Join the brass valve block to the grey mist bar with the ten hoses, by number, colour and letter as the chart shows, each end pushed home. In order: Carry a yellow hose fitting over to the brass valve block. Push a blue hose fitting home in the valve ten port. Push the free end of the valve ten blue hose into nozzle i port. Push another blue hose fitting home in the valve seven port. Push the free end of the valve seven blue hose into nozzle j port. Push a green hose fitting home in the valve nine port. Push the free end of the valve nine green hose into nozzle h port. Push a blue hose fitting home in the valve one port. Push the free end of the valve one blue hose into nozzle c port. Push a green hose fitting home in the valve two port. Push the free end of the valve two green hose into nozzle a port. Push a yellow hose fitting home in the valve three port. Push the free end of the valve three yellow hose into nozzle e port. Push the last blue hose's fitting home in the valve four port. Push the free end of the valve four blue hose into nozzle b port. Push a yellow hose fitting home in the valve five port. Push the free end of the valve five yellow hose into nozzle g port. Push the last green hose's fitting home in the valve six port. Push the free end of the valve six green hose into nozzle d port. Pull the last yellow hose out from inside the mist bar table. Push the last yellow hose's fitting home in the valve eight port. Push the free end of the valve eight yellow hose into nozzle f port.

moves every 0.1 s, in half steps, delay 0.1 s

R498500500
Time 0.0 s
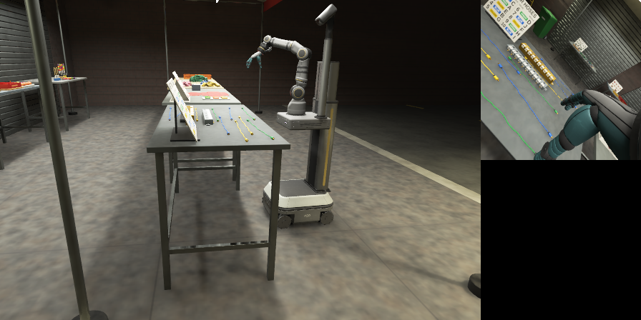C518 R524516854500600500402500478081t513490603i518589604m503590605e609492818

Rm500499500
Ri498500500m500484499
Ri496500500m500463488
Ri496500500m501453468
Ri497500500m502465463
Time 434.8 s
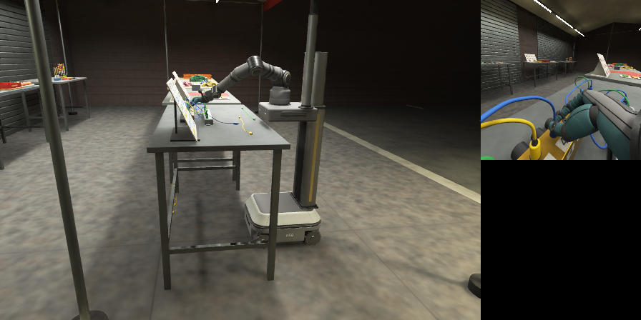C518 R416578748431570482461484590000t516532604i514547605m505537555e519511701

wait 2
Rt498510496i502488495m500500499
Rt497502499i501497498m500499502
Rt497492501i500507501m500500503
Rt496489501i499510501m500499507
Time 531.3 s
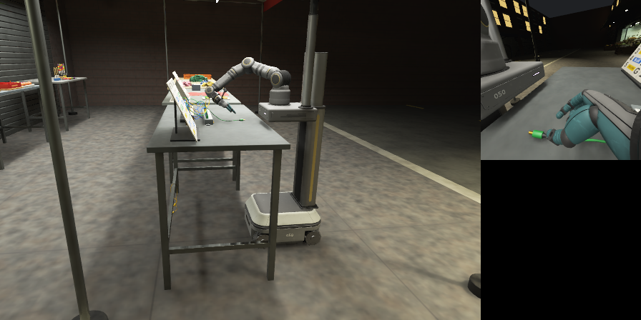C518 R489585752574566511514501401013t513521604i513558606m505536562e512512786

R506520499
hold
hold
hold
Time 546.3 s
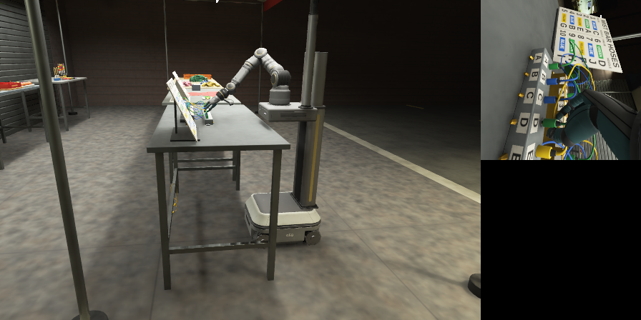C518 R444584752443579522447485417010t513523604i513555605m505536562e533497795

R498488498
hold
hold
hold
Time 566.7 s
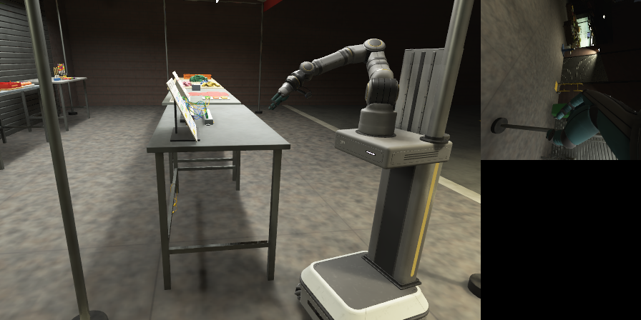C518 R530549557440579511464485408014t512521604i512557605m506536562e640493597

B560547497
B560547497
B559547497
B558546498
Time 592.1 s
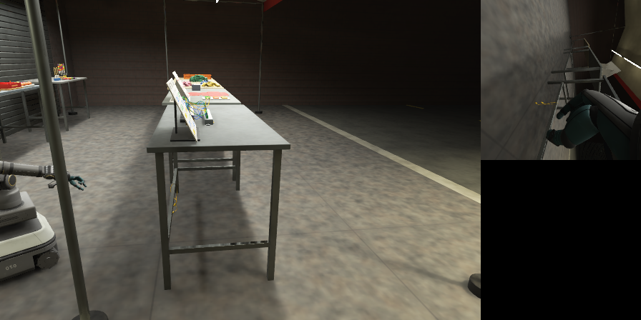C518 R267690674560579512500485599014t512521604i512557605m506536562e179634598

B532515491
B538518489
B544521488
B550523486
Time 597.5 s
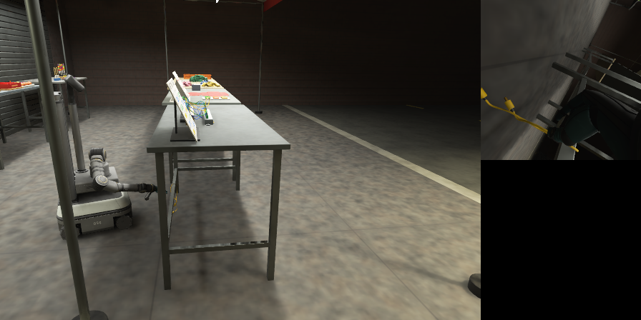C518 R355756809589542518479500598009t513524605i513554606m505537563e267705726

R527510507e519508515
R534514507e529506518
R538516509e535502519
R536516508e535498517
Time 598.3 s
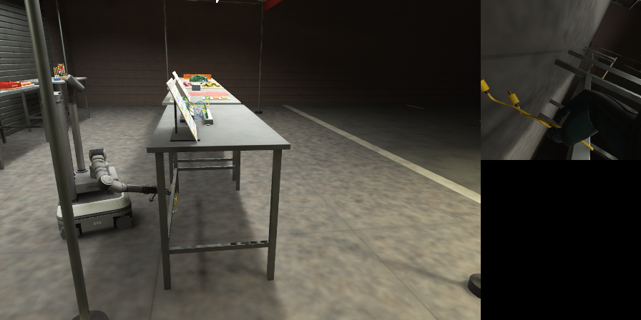C518 R362760811589542519479500598009t513524605i513554606m505537563e274706730

hold
R502500501
hold
hold
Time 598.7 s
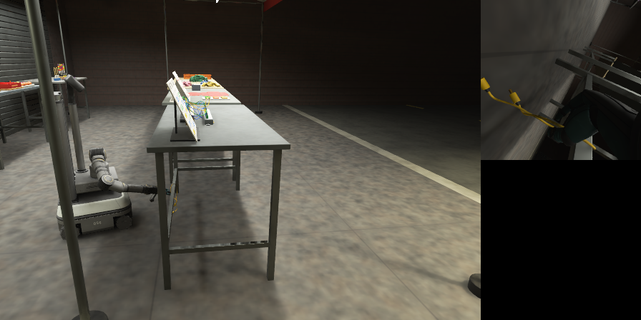C518 R364760811589542518479500598009t513524605i513554606m505537563e274706731

Rt500503500i500496500
Rt500505500i500494500
Rt500505500
Rt500505500i501494500
Rt500505500i501494500
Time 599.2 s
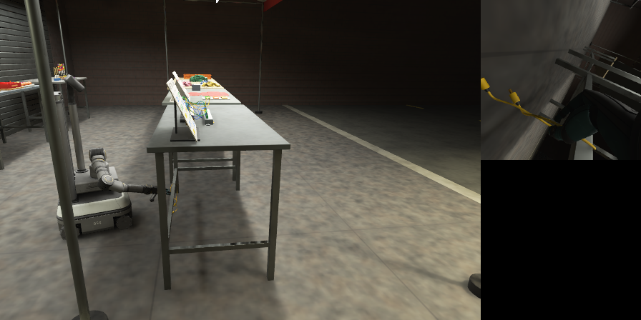C518 R364760811589542518479500598004t513527605i513550606m505537563e275706731

Rt500505500i501494499
Rt500505500i501493499
Rt500506499i501493498
Rt500507499i501494498
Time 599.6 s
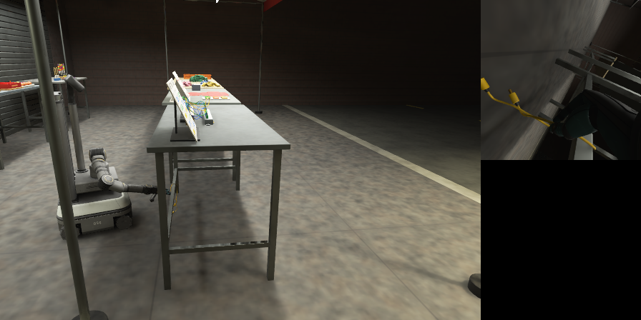C518 R364760811589542518479500598000t513532605i514546606m505537563e275706731

Rt500505498
Rt501512496i502488496m500500498
Rt501517493i503481492m500500497
Rt501519492i503480491
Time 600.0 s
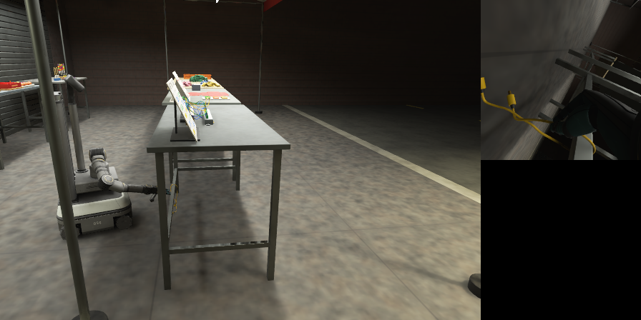C518 R364760811589542518479500598000t513533605i514546606m505537562e275706731

R495498497m500500497
R489496495m500500497
R479492488
R471488485m500500497
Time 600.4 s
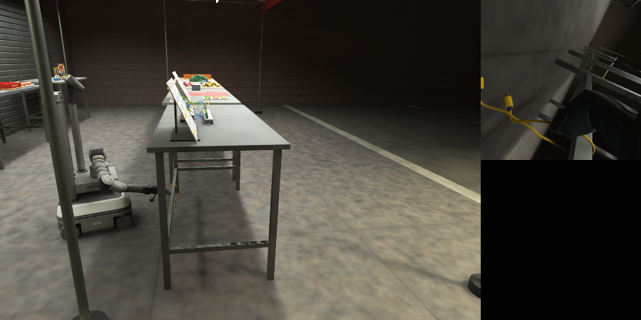C518 R363760811589542518479500598000t514533605i514545606m505537558e274706730

R465484481
R463482479m500500497
R463480479
R462478481m500500498e464486475
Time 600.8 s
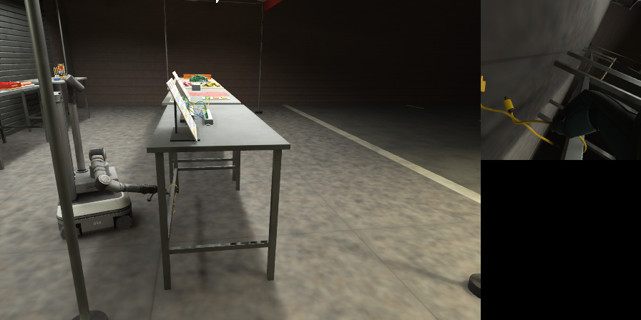C518 R359758809589542518480500598000t514533605i514545606m505537556e270704727

R464474482m500501498
R467470484
R469466486
R470466487
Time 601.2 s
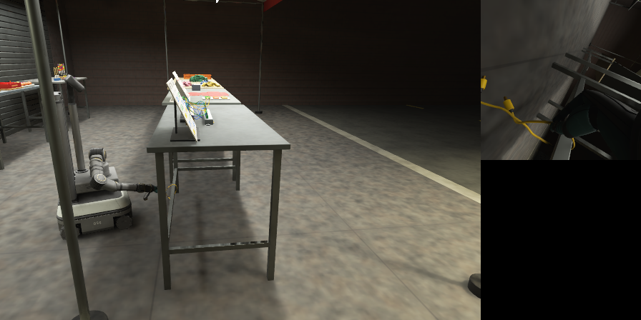C518 R353754806589542518480500598000t514533605i514545606m505537553e265701723

R472466488
R475470487
R480474491
R483480493
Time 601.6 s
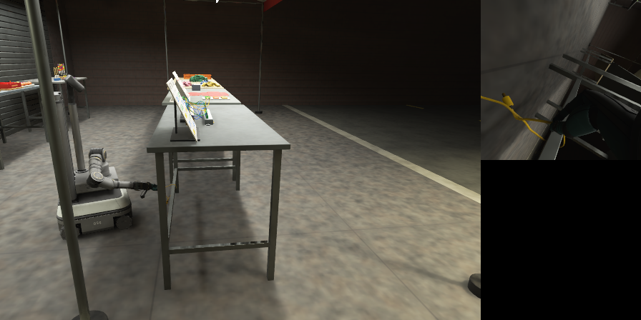C518 R348749804589542518480500598000t514533605i514545606m505538552e262696719

hold
hold
hold
hold
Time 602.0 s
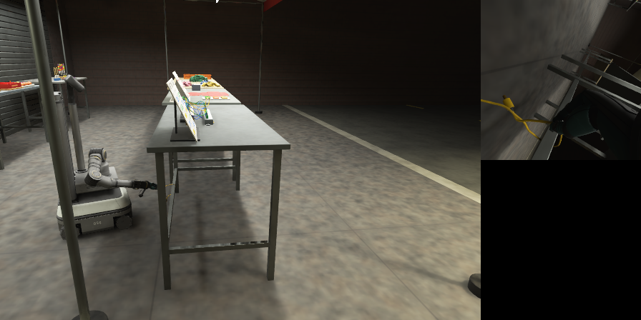C518 R346747803589542518480500598000t514533605i514545606m505538552e261693718

hold
hold
hold
hold
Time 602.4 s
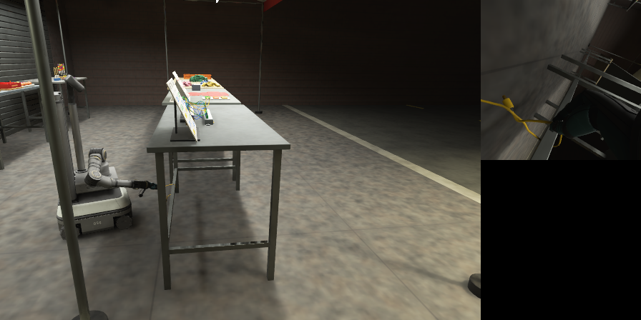C518 R346747803589542518480500598000t514533605i514545606m505538552e261693718

hold
R498492499
R495484497499500502500
R489468495498500506500
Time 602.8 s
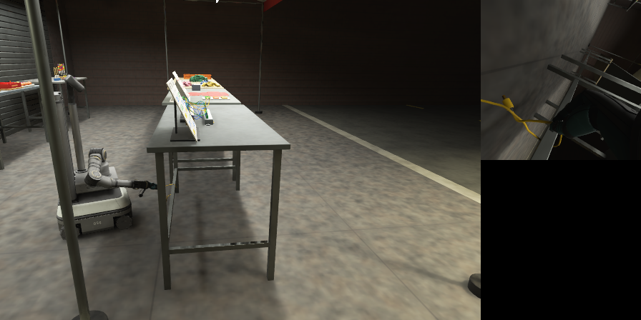C518 R346746803589542518479500598000t514533605i514545606m505538552e260693718

R484456491496500512500
R481446492497500518500
R480442491496500519500
R480440491497500522500
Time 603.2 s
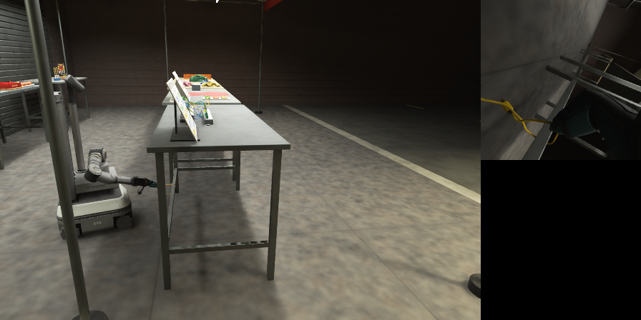C518 R344741802587547518480501598000t514533605i514545606m505538552e263683716

R480440491497500522500
R480440491496498524500
R481440492496498524500
R481440492494500523500
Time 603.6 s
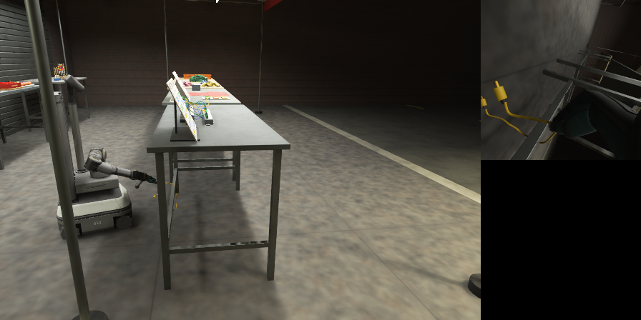C518 R341732800581557517480500598000t514533605i514545606m505538552e264666715

R481440492495500521500
R481444492496500519500
R481450492497500518500
R486460493
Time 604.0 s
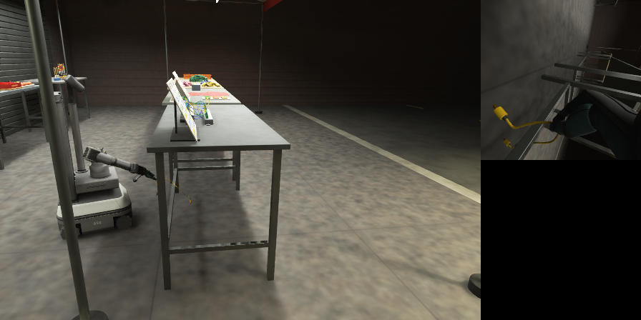C518 R338723799574566515479500598000t514533605i514545606m505538552e263651718

R489468495499500509500
hold
R496488499
hold
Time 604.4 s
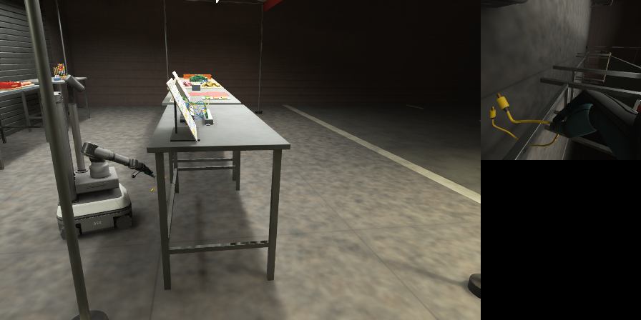C518 R336718798570570515479500598000t514533605i514545606m505538552e260644720

R500498500
hold
hold
hold
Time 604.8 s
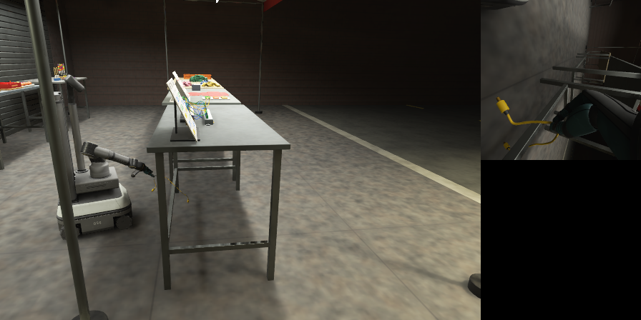C518 R335717798569571515479500598000t514533605i514545606m505538552e259644720

hold
hold
R500496500
R500492500e498492499
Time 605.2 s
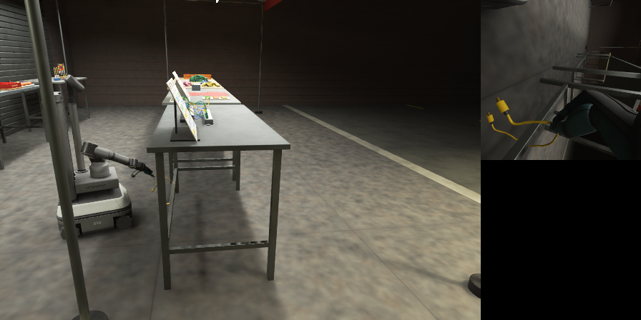C518 R335717798569571515479500598000t514533605i514545606m505538552e259644720

R500482500e499484497
R500474500e501474498
R500464500e501464498
R500456500e500456500
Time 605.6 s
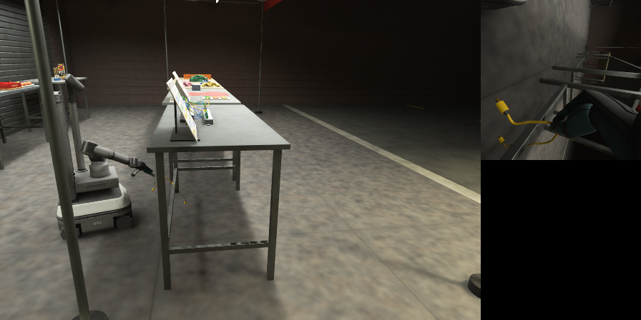C518 R335715798569571515479500598000t514533605i514545606m505538552e259642720

R500446500e500448500
R500438500e499440502
R500430500e496434502
R500428500e496434502
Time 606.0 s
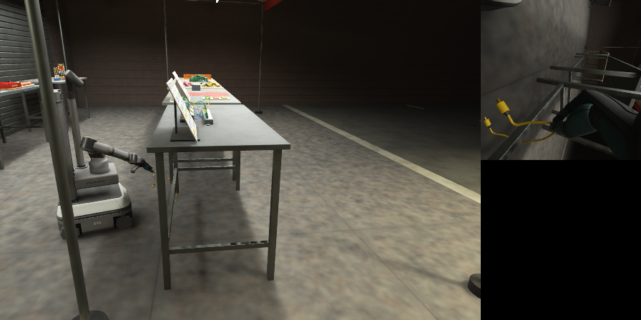C518 R335709798569571515479500598000t514533605i514545606m505538552e259635720

R502430501e496434502
R502440501e500442500
R502444501e500444500
R500446500e501446498
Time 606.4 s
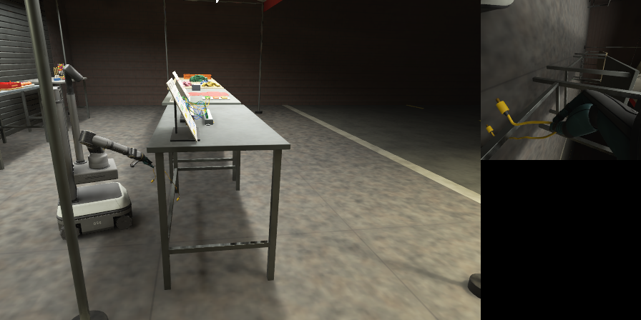C518 R335698798569571515479500598000t514533605i514545606m505538552e259625720

R500440500e498442499
R500438500e498440499
R500440500e500440500
R500440500e500440500
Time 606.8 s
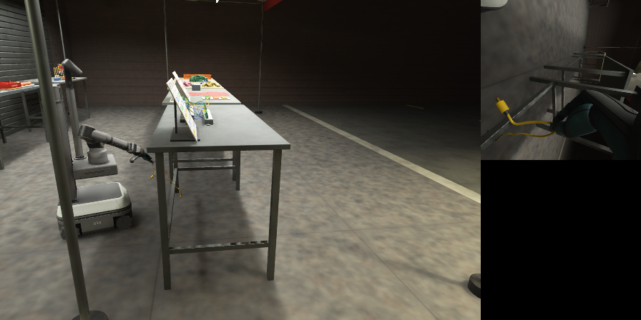C518 R335690797569571515479500598000t514533605i514545606m505538552e259616720

R500442500e500440500
R500442500e500442500
R500440500e500440500
R502440501e500440500
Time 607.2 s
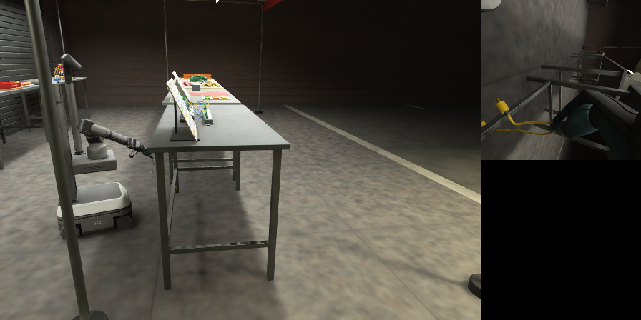C518 R335680797569571515479500598000t514533605i514545606m505538552e259607720

R502440501e500442500
R502442501e500444500
R500444500e500444500
R500444500e500444500
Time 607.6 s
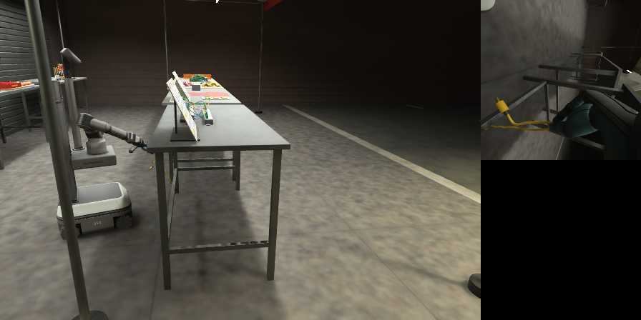C518 R335670798569571515479500598000t514533605i514545606m505538552e259598720

R500444500e500442500
R500442500e500442500
R497436501e496440499
R500440500e498442499
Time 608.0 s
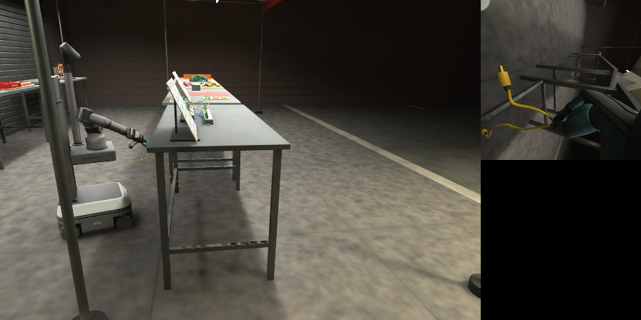C518 R336663798569571515479500598000t513534605i514545606m505538552e259589720

R500440500e500442500
R500442500e500442500
R500440500e500440500
R502440501e500440500
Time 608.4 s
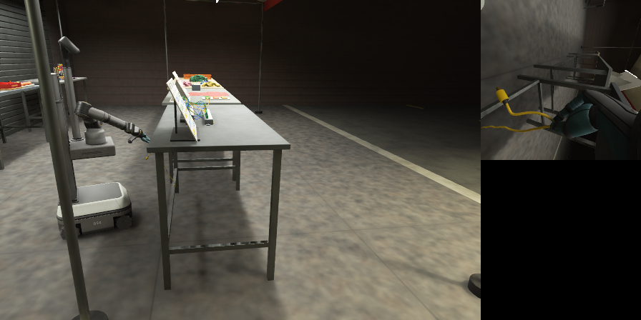C518 R335653797569571515479500598000t513534605i514545606m505538552e259580720

R502440501e500440500
R502442501e500442500
R500444500e500444500
R500444500e500444500
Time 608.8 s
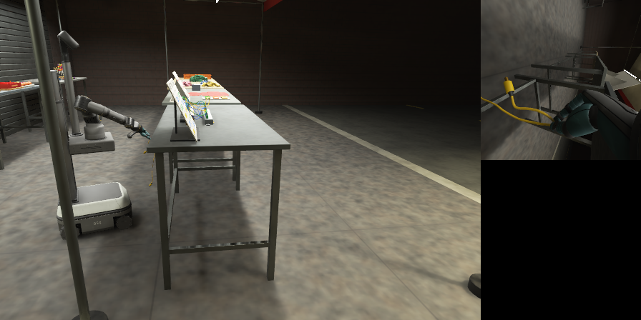C518 R335645798569571515479500598000t513534605i514545606m505538552e259571720

R500444500e500444500
R502444501e500444500
R502446501e500446500
R502446501e500446500
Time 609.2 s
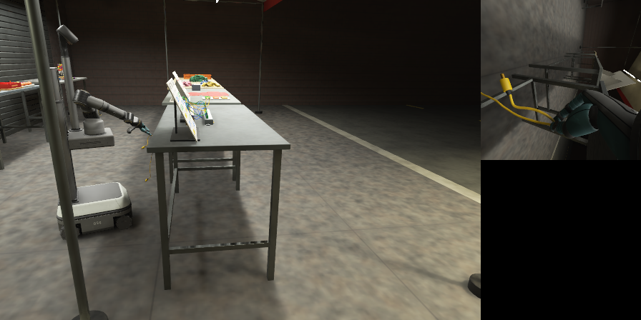C518 R335636797569571515479500598000t513534605i514545606m505538552e259563720

R500446500e500446500
R500446500e501446498
R500450500e504446498
R502456501e507450497
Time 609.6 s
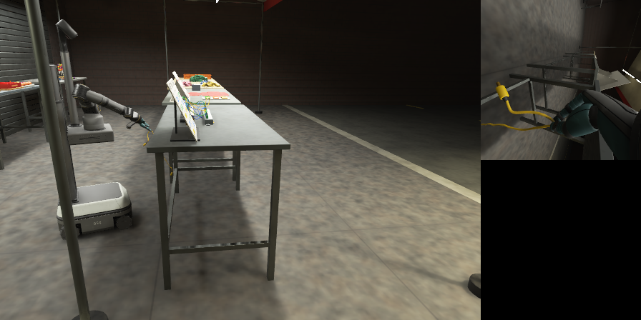C518 R335627797569571515479500598000t513534605i514545606m505538552e259554720

R502464501e506460499
R502474501e503472499
R500484500
hold
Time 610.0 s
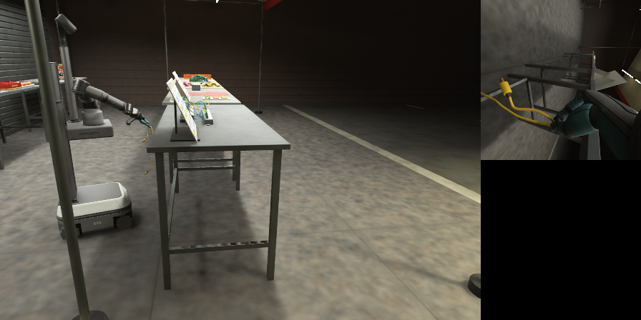C518 R335621798569571515479500598000t513534605i514545606m505538552e260548720

hold
hold
hold
hold
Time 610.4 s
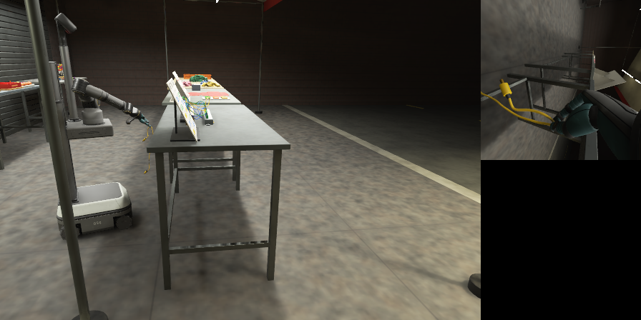C518 R335620798569571515479500598000t513534605i514545606m505538552e259547720

hold
hold
hold
hold
